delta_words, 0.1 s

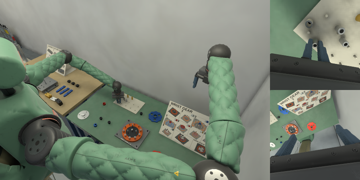R 346 550 593, 0 100 0, 69 0 -73, 110. L -192 1127 1082, 0 100 0, 100 0 1, 15. Base. Camera 1159, -2 67 74, 100 3 0

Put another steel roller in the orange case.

R right 0 L right 1 up 13 near 1 tipaway 0 close 15 B500500500
